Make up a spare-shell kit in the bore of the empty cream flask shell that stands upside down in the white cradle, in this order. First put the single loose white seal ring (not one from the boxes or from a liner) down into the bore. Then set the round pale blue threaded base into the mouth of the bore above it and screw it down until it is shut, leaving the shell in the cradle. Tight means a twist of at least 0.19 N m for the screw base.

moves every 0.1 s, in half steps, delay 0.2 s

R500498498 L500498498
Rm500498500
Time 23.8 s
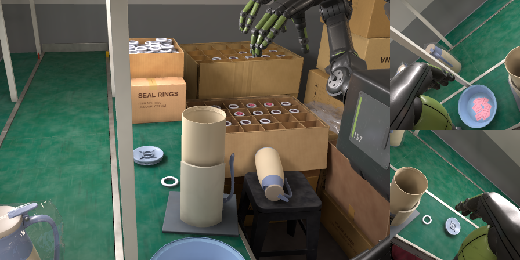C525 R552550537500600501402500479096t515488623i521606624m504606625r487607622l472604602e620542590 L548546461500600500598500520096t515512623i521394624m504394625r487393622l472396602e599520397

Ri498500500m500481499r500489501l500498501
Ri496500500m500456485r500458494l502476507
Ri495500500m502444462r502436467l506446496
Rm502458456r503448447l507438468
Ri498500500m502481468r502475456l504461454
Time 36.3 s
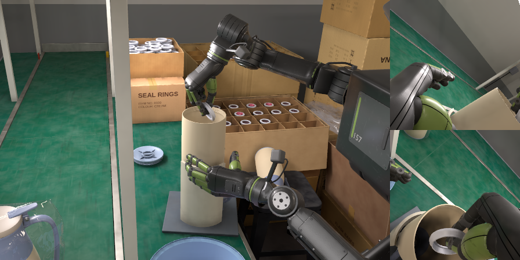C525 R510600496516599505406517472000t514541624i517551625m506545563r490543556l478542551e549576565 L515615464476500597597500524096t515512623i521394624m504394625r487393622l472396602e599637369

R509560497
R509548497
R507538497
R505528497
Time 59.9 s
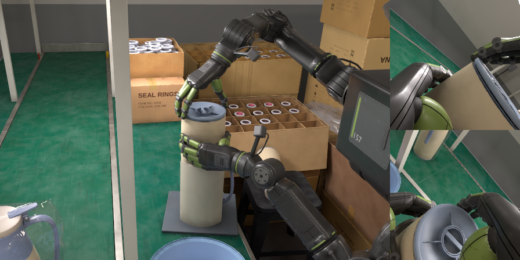C525 R509598496500600500410500456096t514479618i521609622m504610622r487608621l472603603e565553575 L511614492476500597597499524096t515519620i521394624m504393624r488394621l472398603e594652405

R498496500502582502500t500509503i499490503m500496501e485452433
R496496499502584502500t500510503i499489504r501497501 Li500520504
R496496501499584504500t500511503m500495501
R497496504499584504500t501513504i500488504
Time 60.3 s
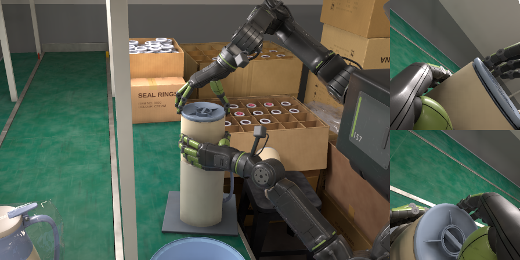C525 R509598496501600500401501511096t515481619i521609622m504609624r487605621l472602603e562544564 L511614492476500597597499524096t516518620i521394624m504393625r488394621l472398603e594652405

R497496504501584504500e483476420
R497498504502584502500t500515504i500487504
R500496502502584502500t501517504
R499498504501584504500
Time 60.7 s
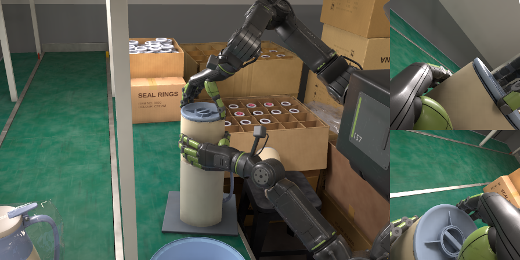C525 R508598497501600499426501567096t514480619i521608623m504608624r487604622l472602603e558538549 L510614492476500597597499524096t516518620i521394624m504393625r488394621l472398603e594652405

R499498504503582505500t502518504i499485504m500493501r500497501
R499498506504576503500e484508447
R501498504502568500500t502519504i499484504r501496501
R501498504502554500500
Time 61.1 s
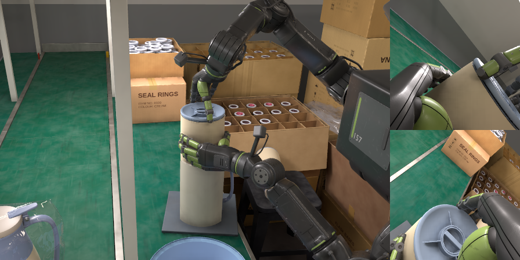C525 R508598497500600499478501598096t514482620i521609623m504609624r487605622l472602603e554539535 L510614492476500597597499524096t516518620i521394624m504393625r488394621l472398603e594652405

R502498502502540500500 Lt494486503m501510501
R502498502502522502500
hold
hold
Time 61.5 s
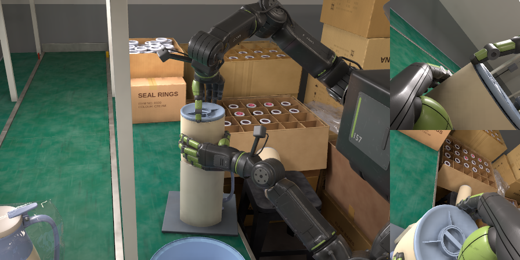C525 R508599498501600499519501598096t514482620i521609623m503609624r487605622l472602603e551541529 L510614492476500597597499524096t517518620i521394624m504393625r488394621l472398603e594652405

hold
R500498500500498500500t500515504i500488504m501494501r501497501
R500498500500496498500t500504501i500496501m500498500r500499500
R500498502502496498500t500499499i500501499m500501499r500501500l500501500
R500498500502496500500t500497498i500503498m500503498r500503499l500502499
